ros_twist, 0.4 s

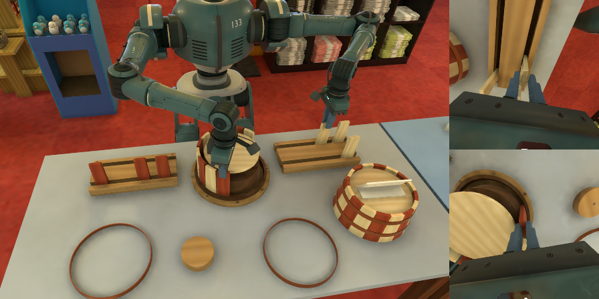R 528 -47 133, -1 0 -100, 92 -39 0, 10. L 353 349 125, 0 0 -100, -100 0 0, 19. Base. Camera 1133 -154 830, -70 13 -70, 17 99 1

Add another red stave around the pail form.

right_twist: {linear: {x: 0.001, y: -0.001, z: -0.001}, angular: {x: 0.00, y: 0.00, z: 0.00}}
right_gripper: {position: 0.020}
left_twist: {linear: {x: 0.000, y: 0.000, z: -0.001}, angular: {x: 0.00, y: 0.00, z: -0.02}}
left_gripper: {position: 0.000}
cmd_vel: {linear: {x: 0.000, y: 0.000}, angular: {z: 0.000}}
